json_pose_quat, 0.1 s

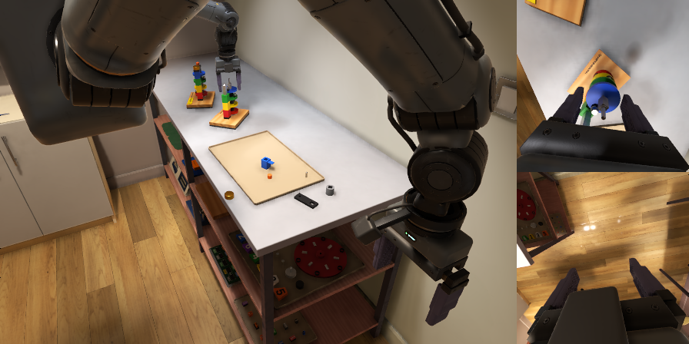R 346 -524 259, 0 0 -100, 0 -100 0, 94. L 514 609 140, 0 0 -100, 96 -27 0, 68. Base. Camera 23 -733 686, 34 75 -57, 90 -43 -3
{"right": {"position": [0.346, -0.524, 0.259], "rotation": [0.000, -1.000, 0.000, 0.000], "gripper": 0.094}, "left": {"position": [0.514, 0.609, 0.140], "rotation": [0.001, 0.798, 0.603, 0.001], "gripper": 0.068}, "base": [0.000, 0.000, 0.000]}

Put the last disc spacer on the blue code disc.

{"left": {"position": [0.516, 0.603, 0.170], "rotation": [0.001, 0.804, 0.594, 0.002]}}
